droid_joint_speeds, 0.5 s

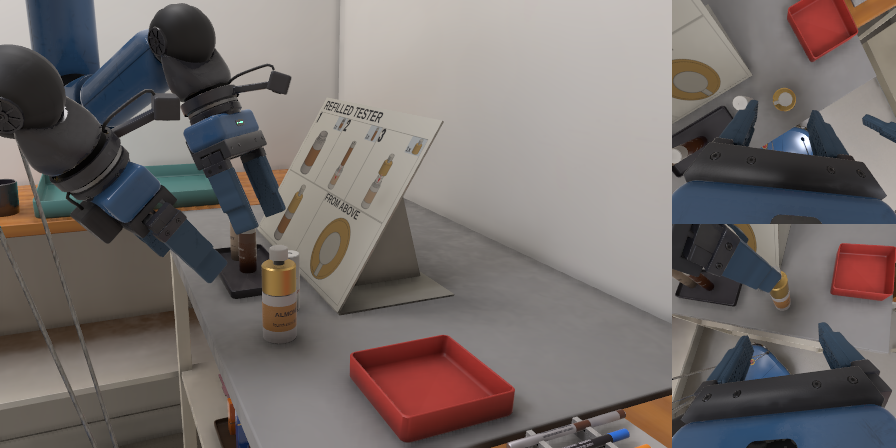R joints -14 -22 124 26 -71 139, 374 -46 144, 38 52 -77, 81 -58 0, 92. L joints -30 -9 123 -9 -91 -159, 420 62 162, 41 -5 -91, -12 -99 0, 70. Torso joints 830. Base. Camera 643 -581 351, -18 94 -29, 98 20 2

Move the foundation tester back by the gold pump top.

[0.00, 0.00, 0.00, 0.00, 0.00, 0.00, 0.02, 0.03, 0.04, -0.26, 0.00, 0.21, 0.04, 0.25, 0.000, 0.000, 0.000, 0.000]
